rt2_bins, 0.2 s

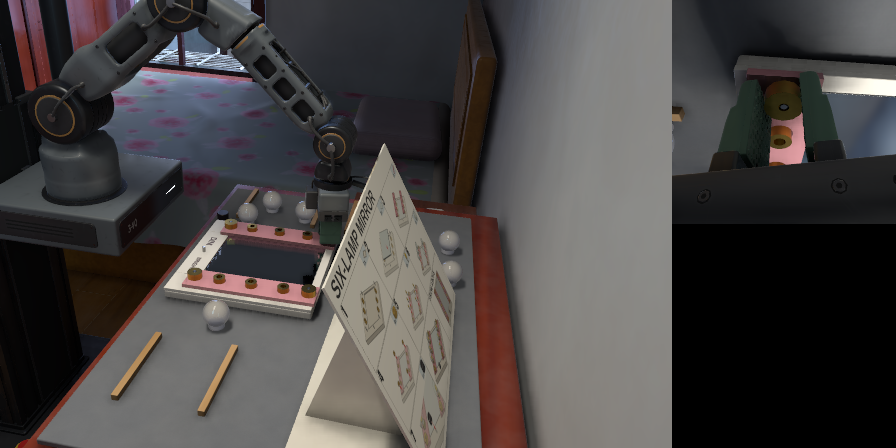R 556 2 54, -1 0 -100, 26 -96 0, 24. Base. Camera 716 -966 599, -13 87 -47, 98 18 6

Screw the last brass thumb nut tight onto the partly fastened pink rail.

0 128 128 129 128 129 127 150 128 128 128
